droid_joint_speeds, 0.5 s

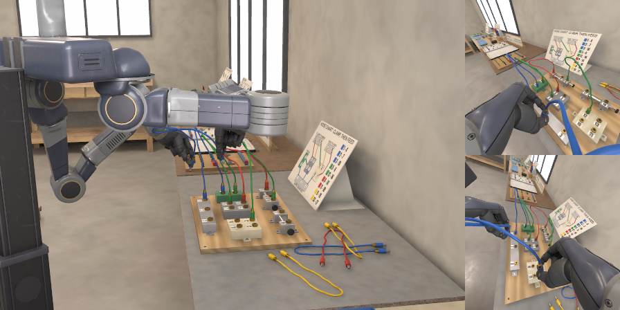R joints 45 87 -90 105 70 -53 50, 496 -60 1154, -8 24 -97, 93 36 1, 1, tips 11 36 124, 17 60 126, 6 45 63, -10 43 56, -22 42 51. L joints 16 18 -34 113 -2 -83 60, 516 103 1098, 26 -43 -87, -87 -50 -1, 2, tips 12 -35 124, 16 -59 125, 7 -45 63, -10 -43 55, -22 -42 51. Torso joints 741. Base. Camera -515 -1147 1524, 68 69 -25, 71 -70 -1

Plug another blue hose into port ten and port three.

[-0.31, -0.08, 0.05, -0.26, -0.50, -0.25, 1.35, 1.00, 0.001, 0.004, -0.001, 0.000, -0.001, -0.001, 0.000, 0.000, 0.000, 0.000, 0.000, 0.000, 0.000, 0.000, 0.000, 0.18, -0.54, 0.16, -0.23, -0.05, 1.03, 0.22, 1.00, 0.005, -0.023, -0.013, 0.006, 0.022, -0.014, 0.000, 0.000, 0.000, 0.000, 0.000, 0.000, 0.000, 0.000, 0.000, -0.002, 0.000, 0.000, 0.000]
